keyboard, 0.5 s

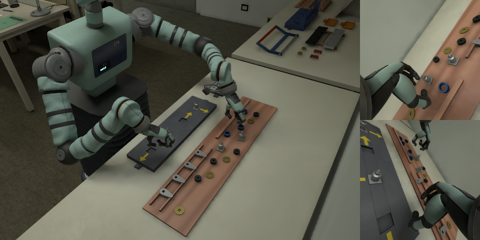R -102 737 719, 0 100 0, 99 0 -12, 22, tips 13 15 90, 13 63 92, 6 36 62. L 179 731 841, -1 100 0, -64 0 77, 17, tips 14 -19 90, 14 -60 91, 5 -37 62. Base. Camera 795, -3 65 76, 100 5 0

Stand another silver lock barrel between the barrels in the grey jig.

R> a2 f12 s13 e3 x1 L> d25 f16 s31 e1 x1
